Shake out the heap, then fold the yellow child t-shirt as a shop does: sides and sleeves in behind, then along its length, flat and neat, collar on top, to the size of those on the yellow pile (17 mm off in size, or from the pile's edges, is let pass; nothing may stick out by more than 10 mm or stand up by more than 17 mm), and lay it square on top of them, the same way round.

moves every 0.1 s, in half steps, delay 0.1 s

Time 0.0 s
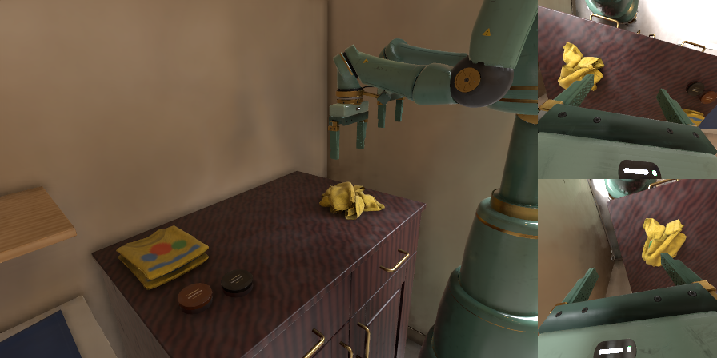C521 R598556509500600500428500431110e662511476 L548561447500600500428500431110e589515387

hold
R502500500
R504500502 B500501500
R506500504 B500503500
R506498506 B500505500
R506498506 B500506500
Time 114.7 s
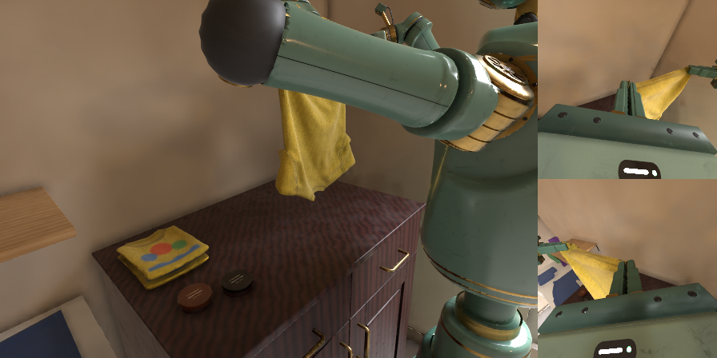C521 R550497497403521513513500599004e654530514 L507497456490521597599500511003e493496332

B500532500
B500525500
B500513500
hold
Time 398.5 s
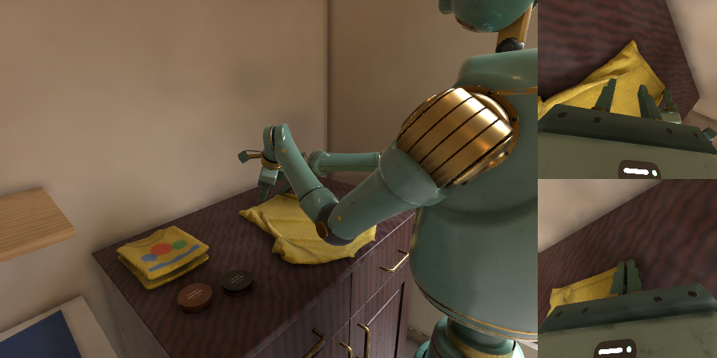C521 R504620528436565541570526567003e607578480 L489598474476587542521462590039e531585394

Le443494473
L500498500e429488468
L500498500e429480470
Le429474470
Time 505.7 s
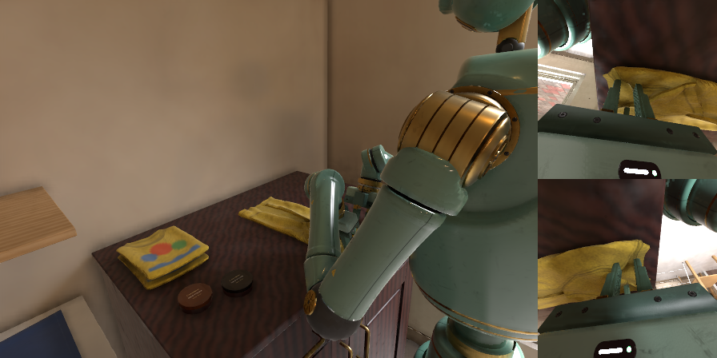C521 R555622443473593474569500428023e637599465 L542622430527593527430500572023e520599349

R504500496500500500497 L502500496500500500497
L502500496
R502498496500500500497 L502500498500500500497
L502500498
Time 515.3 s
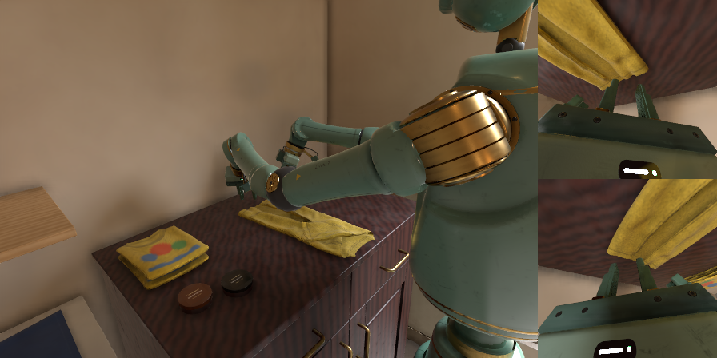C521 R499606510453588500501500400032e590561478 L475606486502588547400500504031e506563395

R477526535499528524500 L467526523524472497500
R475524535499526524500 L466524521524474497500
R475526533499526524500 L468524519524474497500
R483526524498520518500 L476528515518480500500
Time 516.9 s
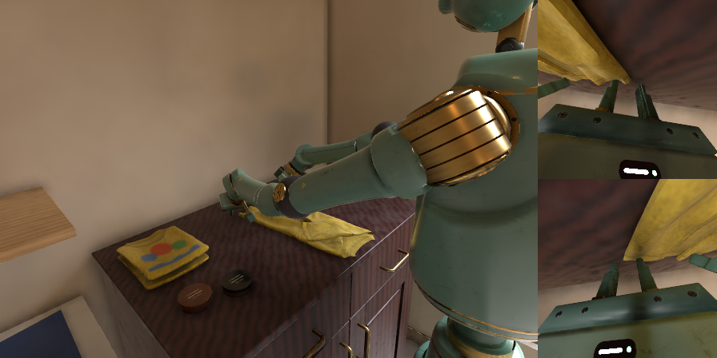C521 R491622521434573516470494405032e584558473 L464622493486573567404506474031e510568395

Re494492496
hold
hold
hold
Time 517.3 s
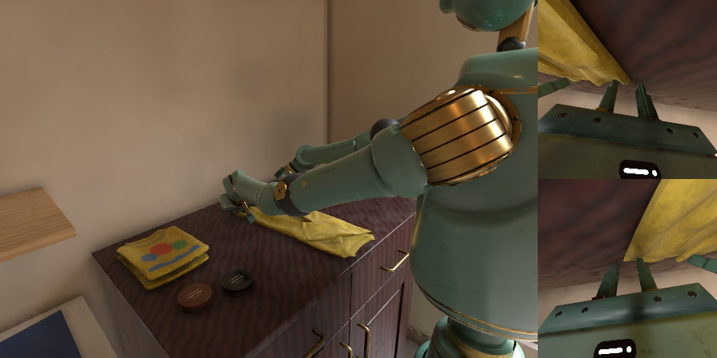C521 R492622521434573516470494405032e583556472 L464622493486573567404506474031e510567396

R500504498500500498497 L502504500500500500497
R498504496 L504504500
R498504494e508518502 L506504500
R500506494500500500497e514526504 L506504500498500500497
R500504494e514526502 L508504500
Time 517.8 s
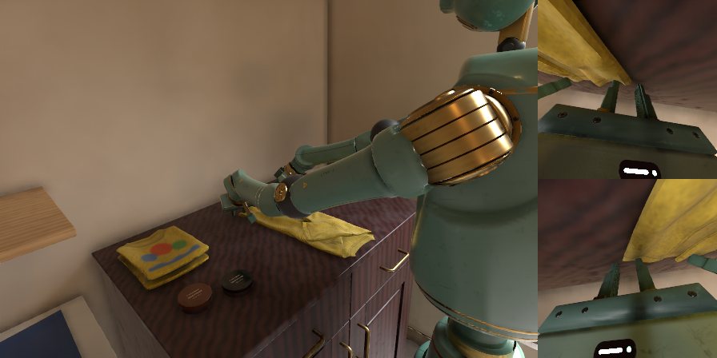C521 R491622521434573516470494405028e583557472 L465622493486572568404506474028e510568395

R502504494500500498497e512522502 L508504500498500500497
R500504492 L506504500
R500504492500500500497 L506504500498500500497
R500504492500500500500 L508504500
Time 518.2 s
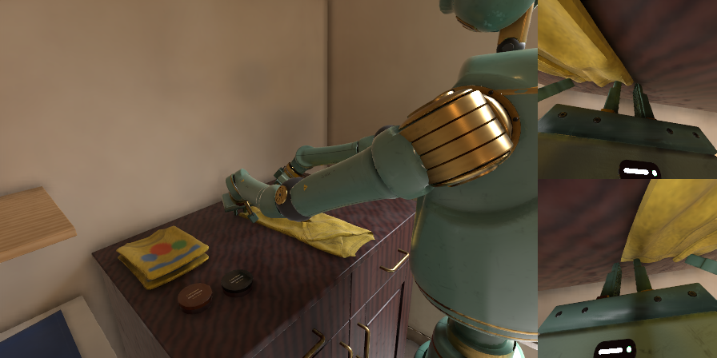C521 R491622519434573516470494405022e586562473 L466622493486573567404506473022e510569395

R502504494500500498497 L508504500500500500497
R500504492 L506504500
R500504494500500500497 L506504500498500500497
R502504494
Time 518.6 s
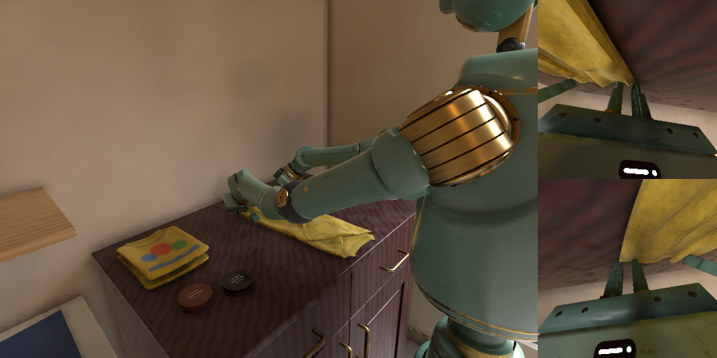C521 R490622518434573516470494405016e587564473 L468622493486572567404506473015e511571394

R502506498500500498497 L502504500498500500497
R502504498
R502504498500500498497 L500504498500500500497
hold
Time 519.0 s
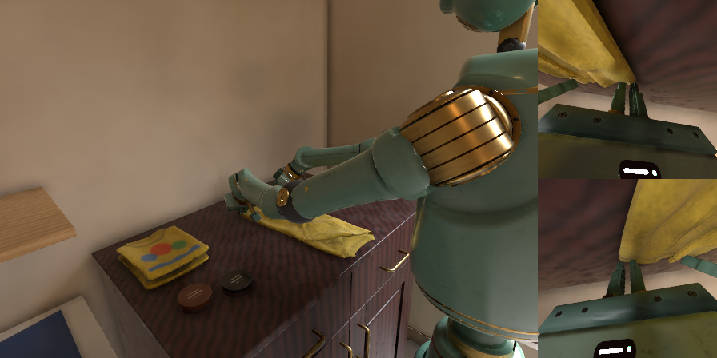C521 R490622517434573516470494405010e587564473 L468622494486573567404506473008e511570394

R502506500500500500497 L500504498498500500497
hold
hold
R504494500502496500500 L500492498502504502500
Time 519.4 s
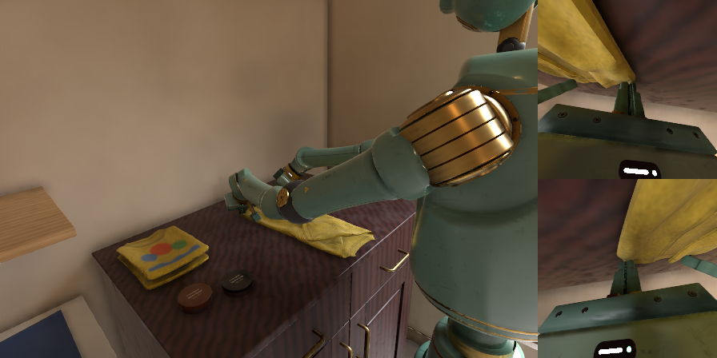C521 R490622518433573516470494405002e588565473 L468622494486573567404506473002e511571394

R504482498504494502500 L500482496504506504500
R504474498506492504500 L502472496504508506500
R506470496506492504500 L504468496504508506500
R506470496506492504500 L504470496504508506500
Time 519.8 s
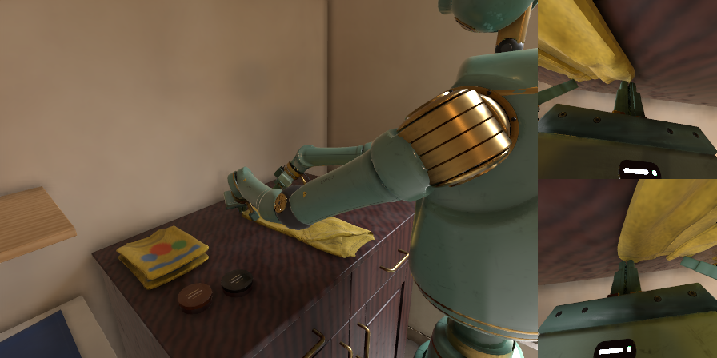C521 R491619517432571516474496404001e591568474 L468619493486571569403504477002e510573391

R504472496506492504500 L502474496504508506500
R502482498 L500482496
hold
hold
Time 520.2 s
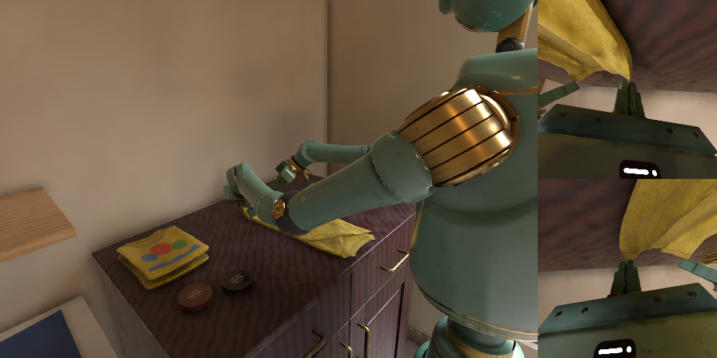C521 R492614517430569515478499402001e595571476 L469614492487569571402500482002e509574388

hold
hold
hold
hold
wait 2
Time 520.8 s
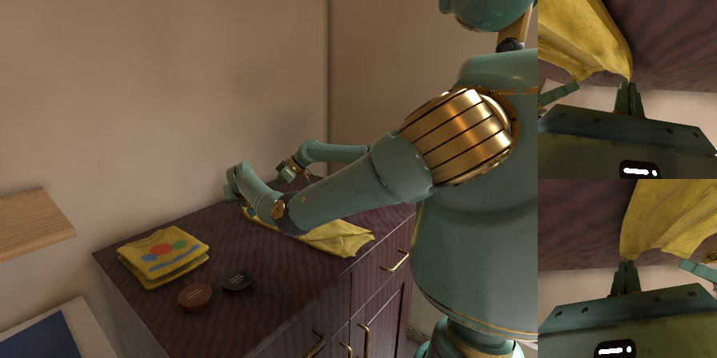C521 R492614517429569515478499402001e595571476 L469614492487569571402501482002e509574388

hold
hold
hold
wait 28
R506486500500494502500 L502486496502508502500
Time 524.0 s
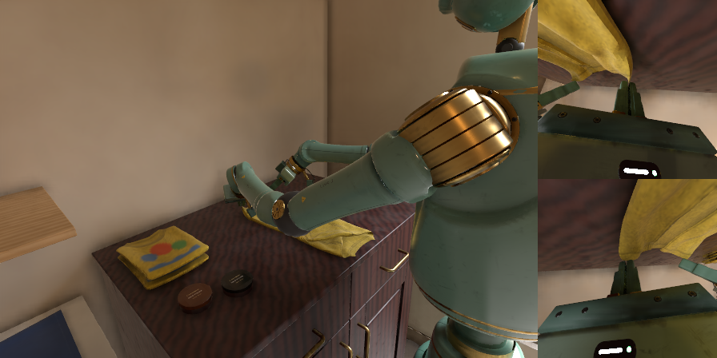C521 R492614517429569515478499402001e595571476 L469614492487569571402501482002e509574388

R510472500500486504500 L502472494504514502500
R512466500500484504500 L500466492504516500500
R510466500500484504500 L500466492504516500500
R508466500500484504500 L502466492504516500500
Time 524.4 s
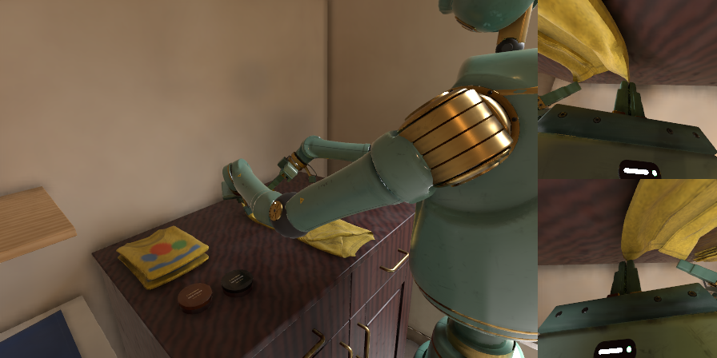C521 R493609517427568510486499401001e598572478 L469609491492568573401500489001e507574387

R510466498502482504500 L502466490502516500500
R516462492500480502500 L508462486502518500500
R520456486500480502500 L516454484504522500500
R522452481500478504500 L520454480504524500500
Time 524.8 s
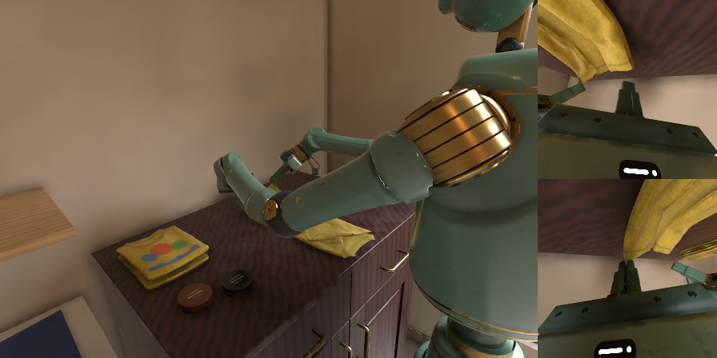C521 R495602516425566501498499400001e600571481 L469602489501566575400500501000e504573385

R522454479500476504500 L522454479504524500500
R522452481500476504500 L522454479502522500500
R522452479498478504500 L520452480502522498500
R525456475498478502500 L523456475502524498500
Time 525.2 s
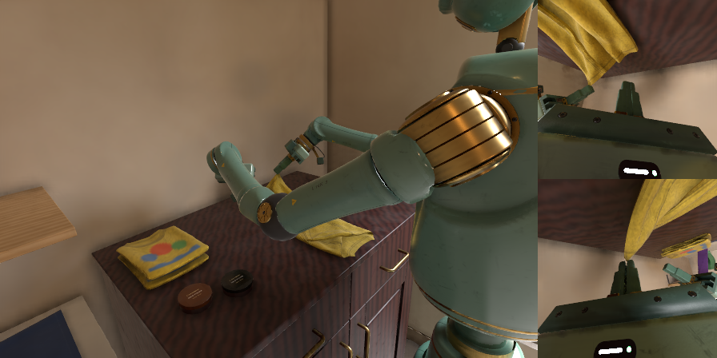C521 R500593512424564489514500401001e604570484 L473593485513564576402499518000e501572381

R529460471500476500500 L529460471502524500500
R531462469500476500500 L533464469500524500500
R533462467500476500500 L533464469500522500500
R533464467498478500500 L533464467498522500500
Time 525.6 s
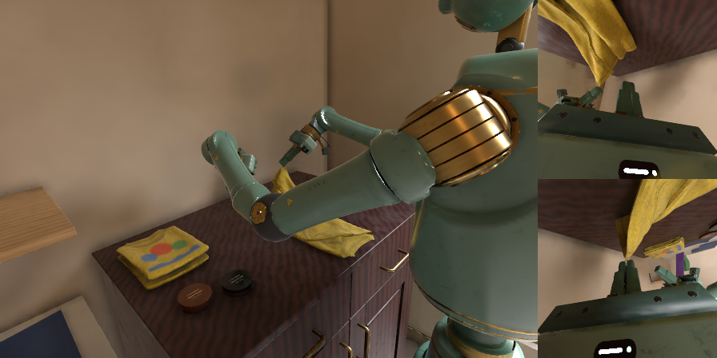C521 R505584507426563477530500405001e607570487 L479584480526563573406499534000e498570378

R533464467498478500500 L533464467498524498500
R535470463500476498500 L537468465500524498500
R539474459500476498500 L541474461500524500500
R543478455500476500500 L545480457500524500500
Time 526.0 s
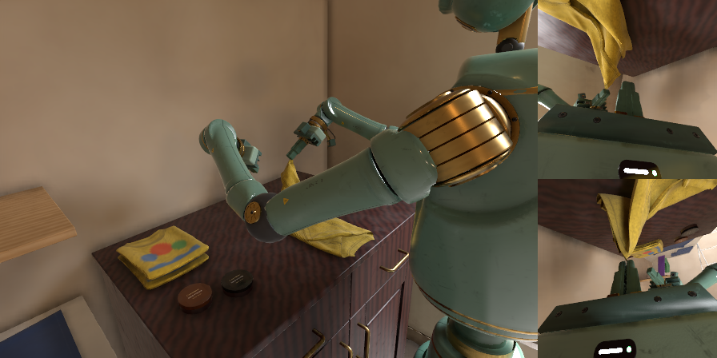C521 R512577500431564465545500411001e611569490 L486577473537563568412499548000e495569375

R545480455498476500500 L545480457500524498500
R545480457498476500500 L545480457498522498500
R539480459498478500500 L541480461498522500500
R525486473500486498500 L527488473
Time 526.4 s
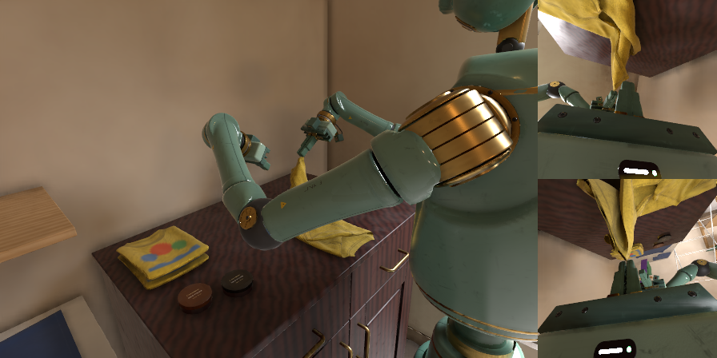C521 R521573491438563454559500419001e616569492 L495573464547563561421499562000e493569370

R510494488 L510496490500506498500
hold
hold
hold
